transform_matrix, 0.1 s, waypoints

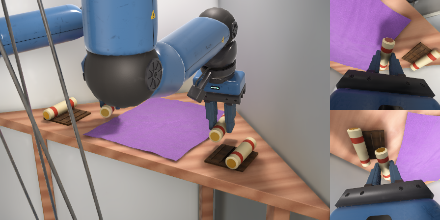R 426 -170 817, 24 5 -97, -19 98 0, 27. L 408 119 814, 22 10 -97, -38 93 1, 27. Base. Camera -399 -599 1243, 76 53 -39, 56 -83 -3
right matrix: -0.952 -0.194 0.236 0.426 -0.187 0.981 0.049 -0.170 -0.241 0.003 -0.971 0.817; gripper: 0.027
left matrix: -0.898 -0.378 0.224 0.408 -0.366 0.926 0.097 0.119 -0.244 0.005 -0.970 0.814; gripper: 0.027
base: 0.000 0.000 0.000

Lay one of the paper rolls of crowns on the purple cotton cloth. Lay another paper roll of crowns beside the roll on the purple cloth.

right matrix: -0.944 -0.235 0.231 0.448 -0.228 0.972 0.058 -0.157 -0.238 0.002 -0.971 0.819; gripper: 0.000
left matrix: -0.794 -0.576 0.195 0.427 -0.560 0.817 0.136 0.054 -0.238 -0.001 -0.971 0.814; gripper: 0.000
base: 0.000 0.000 0.001
